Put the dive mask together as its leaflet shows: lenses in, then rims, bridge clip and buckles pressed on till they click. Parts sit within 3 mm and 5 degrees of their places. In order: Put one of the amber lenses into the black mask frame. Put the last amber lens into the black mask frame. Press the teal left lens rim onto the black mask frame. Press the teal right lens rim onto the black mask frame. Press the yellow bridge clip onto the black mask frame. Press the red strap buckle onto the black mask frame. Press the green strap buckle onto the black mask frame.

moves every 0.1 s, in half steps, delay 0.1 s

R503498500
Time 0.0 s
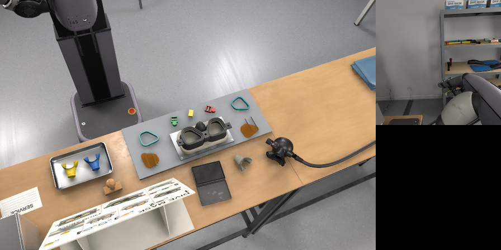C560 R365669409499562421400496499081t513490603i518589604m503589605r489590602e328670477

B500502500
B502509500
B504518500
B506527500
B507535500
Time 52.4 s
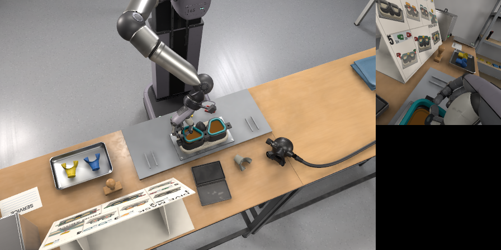C560 R511766392517586452405502470000t515529590i516544592m506537553r492536547e467696453

R501510504498502497500
R501512504498502497500
R501512504
R502508503t500502499i500498499
Rt501500500i500499500
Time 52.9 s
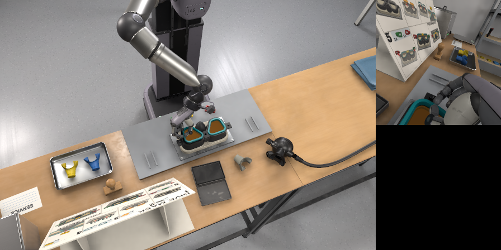C560 R511768393518585451404504471000t515529590i516544592m506537553r492536547e467697453

Rt500498500i500502500
Rt500497500i500503500
Rt500496500i500504500
Rt499493500i498510500m500500502r500499502
Rt499486501i498517500m500500505r500499504
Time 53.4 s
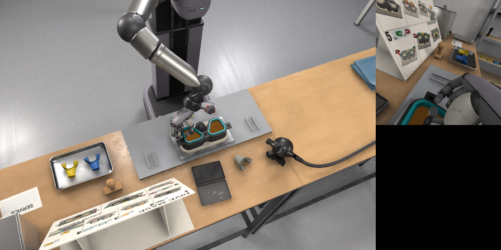C560 R511768393518585451404504471007t515524590i515549592m506537554r492536548e468697453

Rt498483502i497521499m500499506r500498505
Rt498489500i498515499m500499506r500499505
Rr500499504
Rt500499499i500502500r500500503
Rm499500501
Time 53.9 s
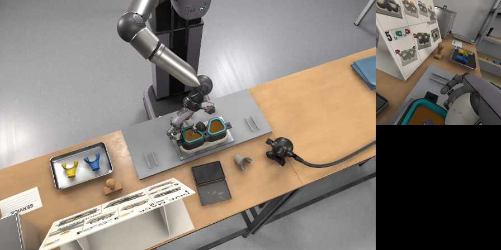C560 R511768393518585451404504471032t513509591i513570591m505536562r492534555e468697453

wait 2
R501496502
R501492502
R502488503
R504482505
R511480504498500501500
R520482507500500503500
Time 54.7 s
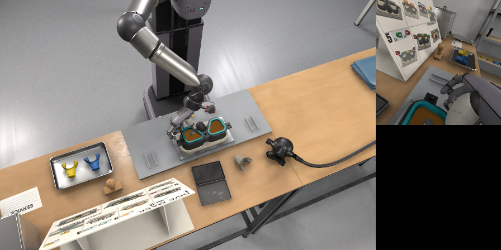C560 R512767393518585451405504471032t513509591i513570591m505536562r492534555e467696453

R532486509499500506500
R540490510
R540494510499500506500
R534498509
R525500506500500503500
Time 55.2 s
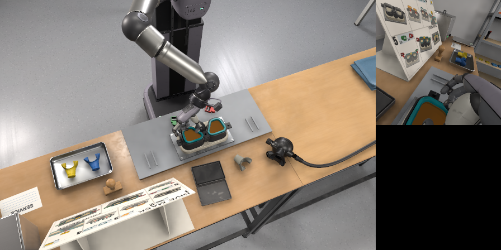C560 R517765394516586451404501471032t513509591i513570591m505536562r492534555e473696452

hold
hold
hold
hold
R501504502
R501508502
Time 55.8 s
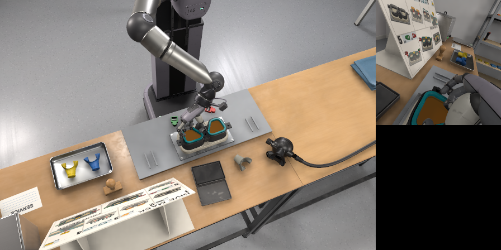C560 R520765394515586451404500471032t513509591i513570591m505536562r492534555e475696452

R500512500
R500512500
R501510502
R500508503
R500508503
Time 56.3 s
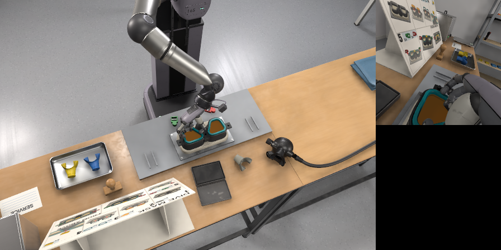C560 R519767394515586450404500471032t513509591i513570591m505536562r492534555e476697452

Rt499500500
R501506502
hold
Rt498500500
hold
R501504502i499500500
R501490502500498500500i499501501
R499474506500494500500t499503500i500497501
R497460520496478498500i500497500
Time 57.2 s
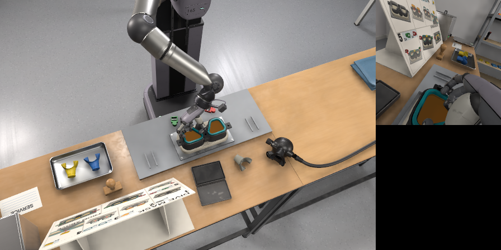C560 R519766394516586451405500470031t512510591i513569592m505536562r492534555e475697452

R491452539490460497500t501506499i501493498m501500498r500500498
R485464564486442495500t501511498i501489497m501500497
R479480583484430492500t501500500i500501500m500500501r500500501e373484540
R479500596486424488500i499504501
R478514601489420488500t500495501
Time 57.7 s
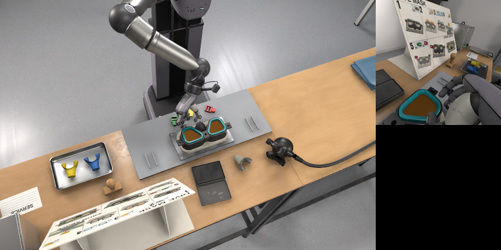C560 R516761407539580455425499434024t514514591i513565591m505536562r492534555e456691458

R480526600493418490500
R482536596498418494500
R486548585499420496500
R494554572500426497500
R502552553499436498500
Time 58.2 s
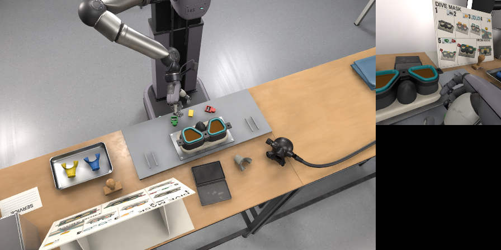C560 R514768423559578478465500406026t513513591i513566591m505536562r492534556e432699471

R510546537499450498500
R510530520499468498500
R506518511
R504506505
hold
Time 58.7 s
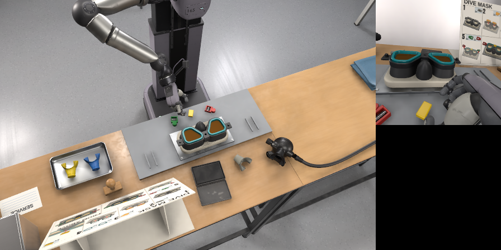C560 R515774428563577491487499401026t513513591i513566591m505536562r492534556e428704474

hold
hold
hold
hold
R502500499
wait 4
Rt500499501i500501502
Rt500496506i499506508
Rt502489512i499514513
Rt500482511i500517510
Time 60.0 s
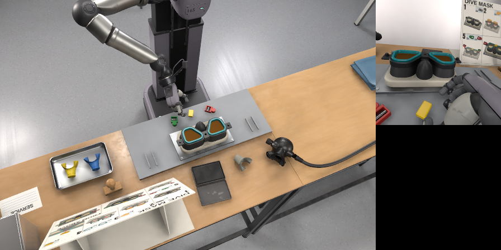C560 R515774428563577491487500401035t514508597i512574600m505536562r492534556e428704474

Rt499483506i501512504
Rt499489502i501505501
Ri500504500
Rt499498499
hold
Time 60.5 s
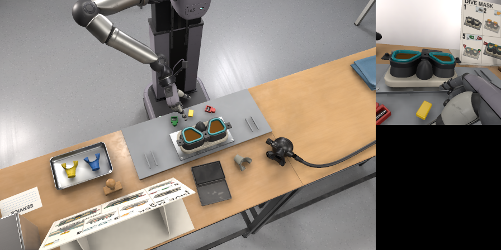C560 R515774428563577491487500401058t513491604i513587604m505536562r492534556e428704474

R504500499t499510501i500493501
R508506497t500516501i500488501
R512510496500498500500t500516501i500489500
R514514495t500512500i500493499
R515514496t500505500i500493499
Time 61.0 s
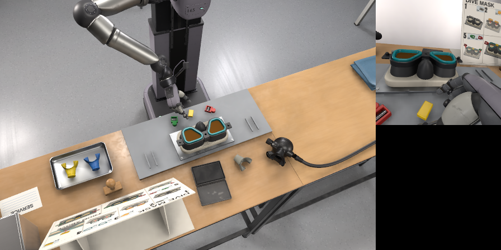C560 R516776427563577492487500401034t512509604i513573605m505536562r492534556e430703472

R512514496t500504500i500496500
R510512497t500503500i500495500
R509512498t500502500i500498500
R507510500t501506500i501493500m500500499r500500498
R504508499500498500500t500501500i500498500m500501500r500500499
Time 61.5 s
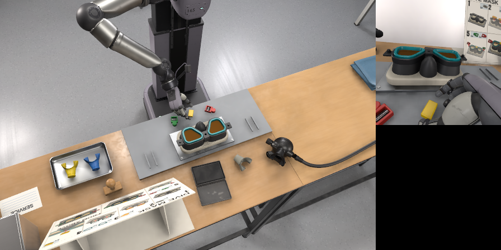C560 R518778426564577492488500401026t512513604i513567605m505536562r492534555e432704469

R504506499t500507499i500492499m500500499r500500499
R504506499t500498500i500501500m500500501r500500501
R503506500i500502500
R503504500
hold
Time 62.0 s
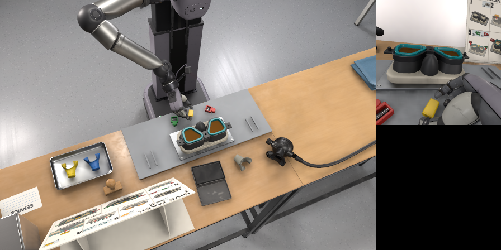C560 R518780426564577492488500401025t513513604i513565605m505536563r492534555e433705468

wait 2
Rt500506500i500495500
hold
Ri500495500
Rt500505500i500495500
Rt500504500i500495500
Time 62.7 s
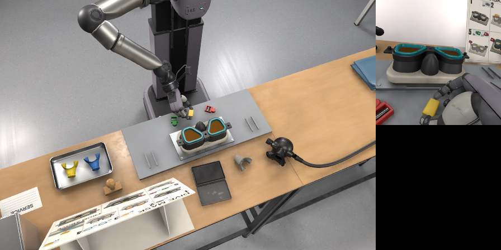C560 R518780426564577492488500401018t513518605i513561605m505536563r492534555e433705468

Rt500504500i500495500
Rt500503499i500496499m500500499
R501500502t501509498i501491498m500500498r500500498
Rt501514496i502487496m500500497
Ri502487496m500500497r500500497
Rt501515496i502486496m500500497
Ri501486496m500500497r500500498
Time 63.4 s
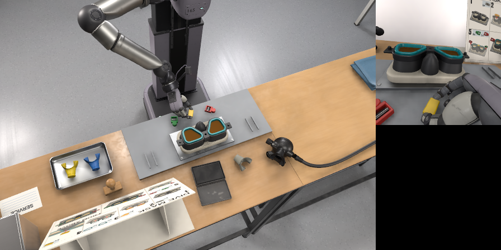C560 R518780426564577492488500401014t513520604i514558605m505536559r492534553e433705468

Rr500500498
Rm500500497r500500498
hold
Rm500500498r500500498
Rm500500498r500500498
R501492502
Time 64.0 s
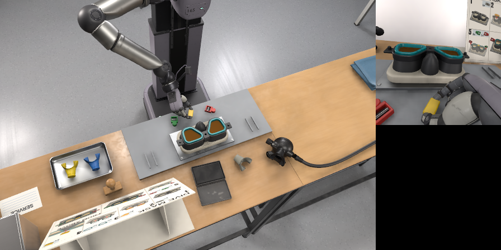C560 R518780426564577492488500401014t513520604i513558605m505536555r492534549e433705468

R503478500e492494509
R505456496500512500500m500501499r500501499
R510432490500532500500
R516414475500554500500
R527404455501572502500
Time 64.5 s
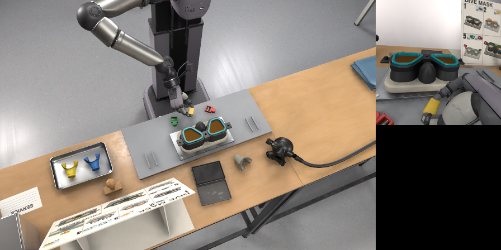C560 R519769423562576481471500404015t513520604i512558605m505537553r492535548e434701468

R537406435501584502500r500501499
R547416415501592502500
R554438405500594500500e658462437
R559466399500592500500
R554498412500582500500
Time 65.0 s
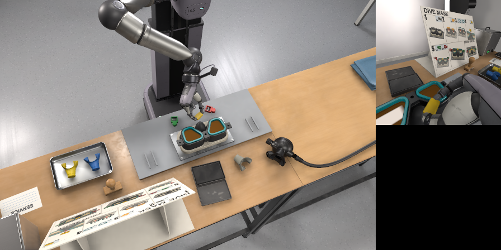C560 R526757406543577453426500433015t513520604i512558605m505537553r492536547e460690457

R544524435500568500500
R530530463499550498500
R515522484
R506510495497514500500
hold
